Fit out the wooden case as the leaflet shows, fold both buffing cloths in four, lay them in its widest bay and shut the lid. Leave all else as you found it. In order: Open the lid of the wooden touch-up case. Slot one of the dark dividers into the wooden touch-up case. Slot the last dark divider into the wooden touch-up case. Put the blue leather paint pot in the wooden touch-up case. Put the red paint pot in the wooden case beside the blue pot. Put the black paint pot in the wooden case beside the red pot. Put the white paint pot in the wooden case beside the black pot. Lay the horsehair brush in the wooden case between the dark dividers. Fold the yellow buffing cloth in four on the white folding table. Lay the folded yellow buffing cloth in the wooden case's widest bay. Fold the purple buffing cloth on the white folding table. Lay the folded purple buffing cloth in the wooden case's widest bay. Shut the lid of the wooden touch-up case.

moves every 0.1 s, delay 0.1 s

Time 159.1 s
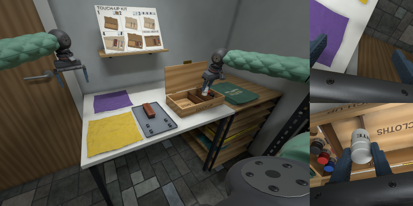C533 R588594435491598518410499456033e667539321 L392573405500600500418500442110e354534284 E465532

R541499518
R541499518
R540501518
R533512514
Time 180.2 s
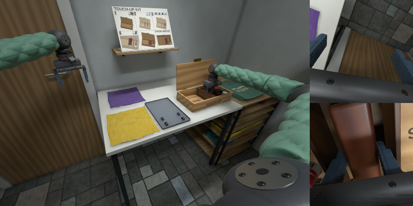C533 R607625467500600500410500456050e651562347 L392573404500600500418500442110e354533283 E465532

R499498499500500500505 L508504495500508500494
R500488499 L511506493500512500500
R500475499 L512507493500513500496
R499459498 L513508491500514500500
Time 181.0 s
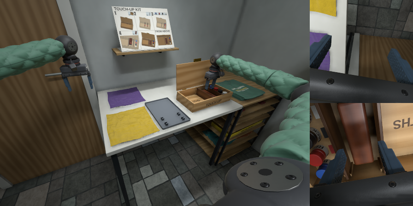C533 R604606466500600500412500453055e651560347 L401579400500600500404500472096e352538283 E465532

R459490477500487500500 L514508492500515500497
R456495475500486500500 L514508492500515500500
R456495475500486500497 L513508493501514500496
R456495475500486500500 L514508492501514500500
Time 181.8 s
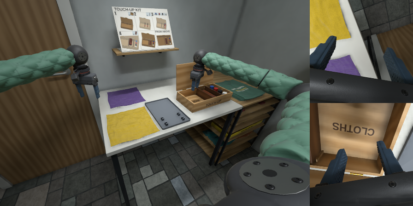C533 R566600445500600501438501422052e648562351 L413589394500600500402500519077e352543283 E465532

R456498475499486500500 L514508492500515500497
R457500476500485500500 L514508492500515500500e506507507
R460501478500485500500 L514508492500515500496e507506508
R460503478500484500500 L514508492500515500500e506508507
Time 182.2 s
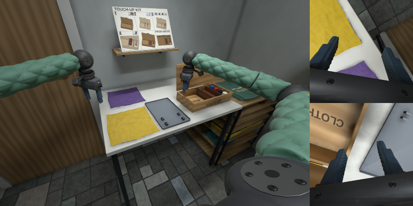C533 R550600437500600500454500411052e645566355 L419592392500600500408499538074e352545284 E465532

R459504477500483501500 L514509492500515499496e505510506
R459505477500483500500e477515519 L513509492500515499500
R461505478500484500500 L513508492500515500496
R459505477500483500500 L515508492500515500500
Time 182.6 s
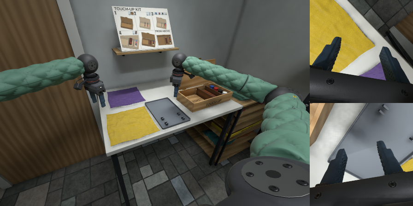C533 R533602427500600500477500403052e638571361 L425596389500600500418500558066e353547284 E465532

R461506477500484500500 L514509492500515500497
R459506477500484500500 L514508492500515500500
R460505478500484500500 L513508492500514500496
R459505477499483500500 L512509493500514500500
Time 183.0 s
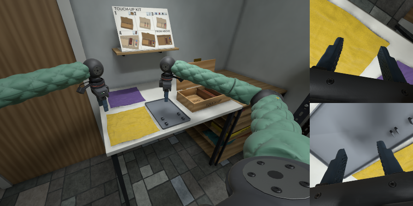C533 R514605417500600501504501400052e625579370 L432601386500600500436500577055e354550286 E465532

R459505477499483501500 L511510493500515500496
R461505478500484501500 L510510494500515500500
R463507479500484500500 L510513494500514500500e505509505
R468515482500486500500e474515511 L510523494500509500500e507514506
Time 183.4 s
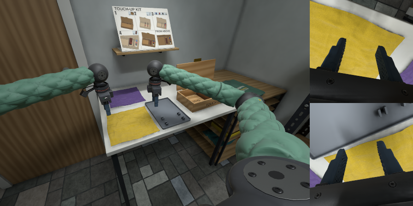C533 R497608408500600500529500404052e612586376 L437606384500600500454500589051e355553287 E465532

R476524486500490500500 L509532495500504500500e505521506
R487530492e491508502 L506534496e505523505
R494534496e496516498 L502532498e504522503
R499525498 L500524499e503518502
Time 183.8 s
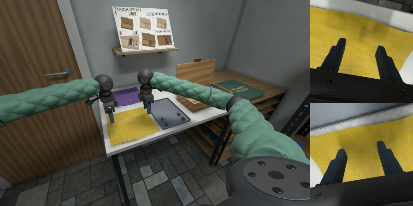C533 R488618403500600500540500409052e608589377 L440619382500600500460500592051e356559288 E465532

R500518498 L500516499e503514502
R501508499 L499507498e503509502
R500502499e497506501 Le503505503
Re495505502
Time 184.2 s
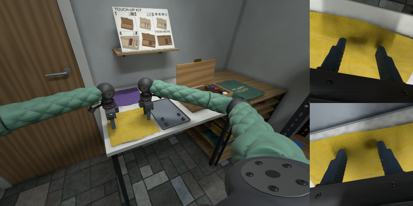C533 R488628403500600500540500408052e609594376 L440628382500600500460500591051e356564288 E465532

hold
hold
hold
L500498498
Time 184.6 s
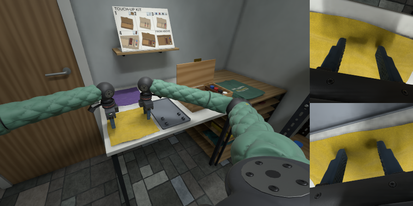C533 R488627403500600500540500408052e609593376 L440627382500600500460500591051e356563288 E465532

hold
L500498498
L500498498
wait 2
R500500499501499500500 L500501499
R500504500 L500506500
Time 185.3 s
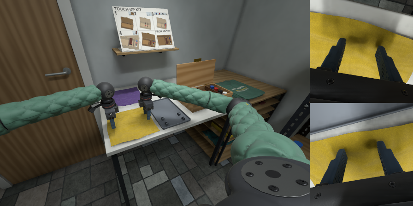C533 R488627403500600500541500409052e609593376 L440627382500600500460500591051e356563288 E465532

R499506500 L500508500
R499506499 L500507500
R500504499 L500505499501500499500
R500502499 L500503498
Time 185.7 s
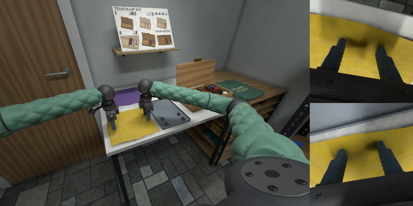C533 R488630404500600500541500409052e609594376 L440630382500600500460500591051e356565288 E465532

R500501498 L500501498
R500501498 L500501499
R500501499500500500497 L500502499
R500502499 L500502499
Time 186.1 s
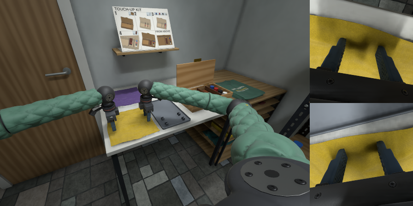C533 R488631404500600500541500409051e609594376 L440631382501600500459500591051e356567288 E465532

R500502499500500500493 L500503499500500500493
L500502499
hold
hold
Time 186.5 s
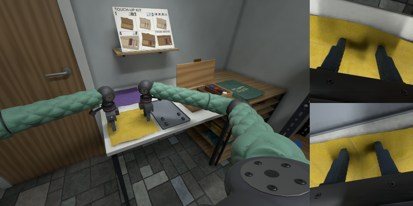C532 R488631404500600500541500409044e609595376 L440632383501600500460500591045e356567288 E465532

hold
R500501499
R500501499500500500495 L500501499500500500494
hold
hold
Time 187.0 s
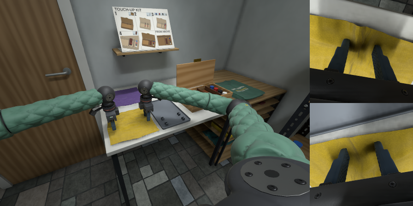C532 R488631404500600500541500409040e609595376 L440631383500600500460500591039e356567288 E465532

hold
R500501498501500500494 L500501498500500500494
hold
L499502499
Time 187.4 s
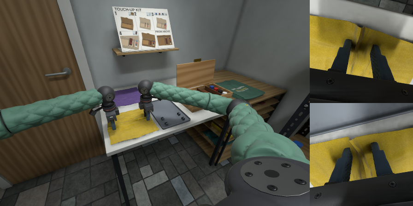C533 R488631404500600501541501409033e609594376 L440631383500600500460500591033e356567288 E465532

hold
R500501499500500500494 L500501499500500500495
hold
hold
R500502499 L499502498
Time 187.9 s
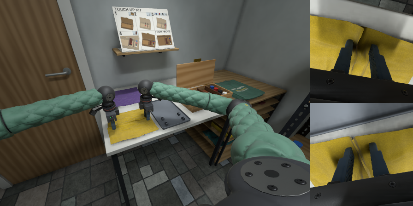C532 R488631404500600500541500409028e609594376 L440631383500600500460500592028e356567288 E465532

R500501499500500500494 L499502498501500500493
hold
L500501499
R500502499
R500502499500500500494 L500502499500500500495
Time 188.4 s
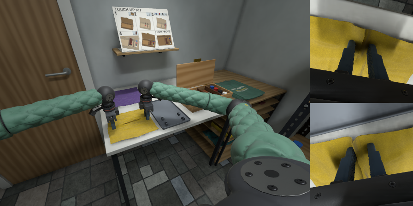C532 R488631404500600500541500409022e609595376 L440631383501600501460500592021e356567288 E465532

R500501499
hold
hold
R500501498501500500494 L499501498500500500494
hold
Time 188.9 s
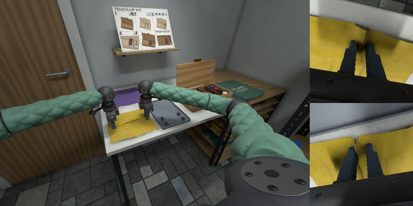C532 R488631404500600500541500409011e609595376 L440631383501600500460500592011e356567288 E465532

R500502499500500500500
hold
R500501499500500500497 L500502499500500501497
R500501499500500500497 L500502499500500501497
